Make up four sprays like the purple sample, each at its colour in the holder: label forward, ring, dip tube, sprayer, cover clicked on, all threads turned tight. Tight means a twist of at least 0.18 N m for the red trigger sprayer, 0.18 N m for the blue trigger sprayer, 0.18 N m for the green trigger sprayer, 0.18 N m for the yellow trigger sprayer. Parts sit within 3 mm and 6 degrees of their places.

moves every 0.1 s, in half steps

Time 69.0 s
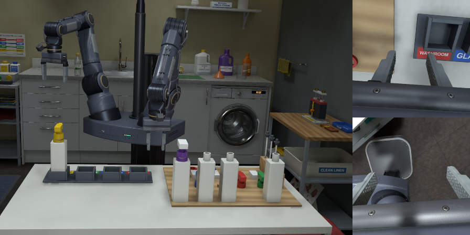C513 R364577737500600500409500541110e382508812 L490633661500600500400500491048e502512707

L615546517
L615546517
L611546517
L599540514
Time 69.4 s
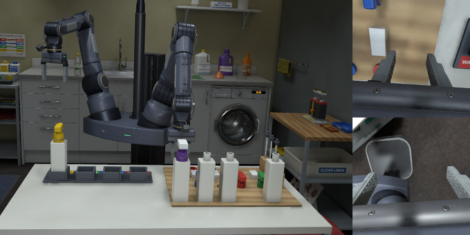C513 R364577737500600500409500541110e382508812 L512643664500600500400500490048e512516702

L579530512
L559522510
L537514508
L520506504
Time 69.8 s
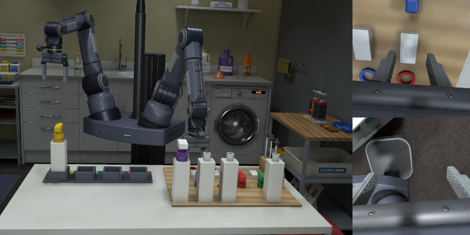C513 R364577737500600500409500541110e382508812 L528649666500600500400500490048e518520699

hold
hold
hold
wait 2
L497500504
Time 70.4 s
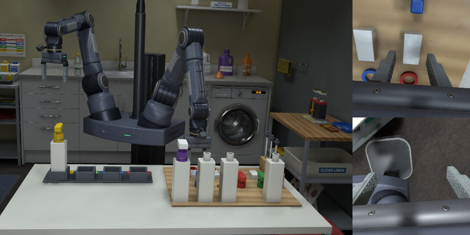C513 R364577737500600500409500541110e382508812 L529650667500600500400500490048e519520699

hold
L498498502
hold
hold
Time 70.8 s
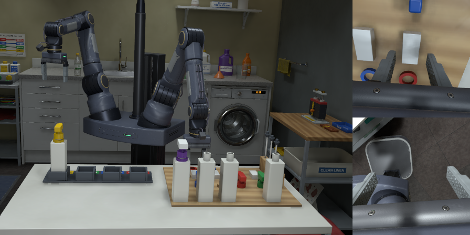C513 R364577737500600500409500541110e382508812 L528650667500600500400500490048e519520699

L502520502
L502542502500500502500
L500544500
L500534500500500500460
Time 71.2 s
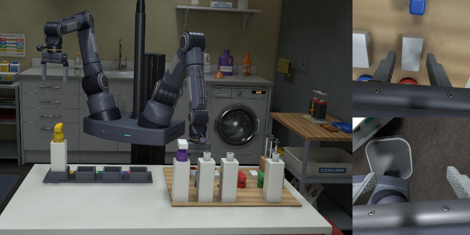C513 R364577737500600500409500541110e382508812 L529656667500600500400500490048e520525694

L500522502500500500460
L500512502500498500460
L500506502
hold
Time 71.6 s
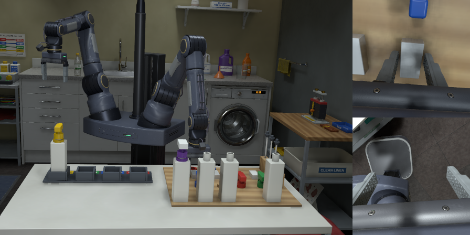C513 R364577737500600500409500541110e382508812 L528660667500600500401500490039e521528691

L500498502500500500468
hold
hold
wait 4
L494484501
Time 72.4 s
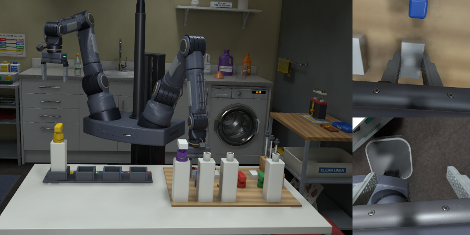C513 R364577737500600500409500541110e382508812 L528660667500600501401500490030e520528691

L484470501
L460462498
L436460493
L410456490500502502500
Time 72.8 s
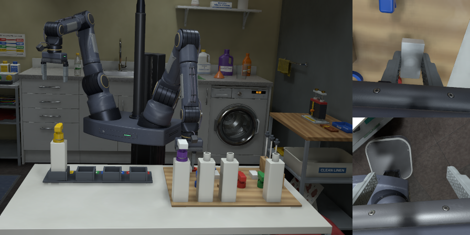C513 R364577737500600500409500541110e382508812 L518652665500600500401500490030e514522695

L395454487499502504500
L384450487499500506500
L384450487500500508500
L380448486500500510500
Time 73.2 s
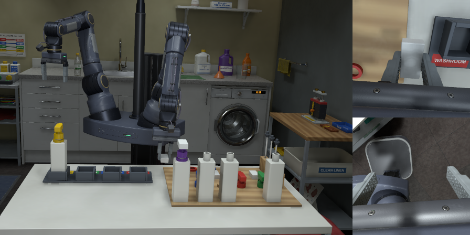C513 R364577737500600500409500541110e382508812 L493641662495600500401495490030e503516700

L385450485500500510500
L383448484500500512500
L383448484498502512500
L382450486498502512500e463492513
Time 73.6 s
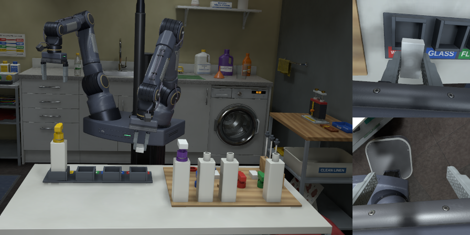C513 R364577737500600500409500541110e382508812 L467630658487599499401487491030e497513704

L380448486500500512500
L384450487500500512500
L382450486500502512500
L385450485500500510500
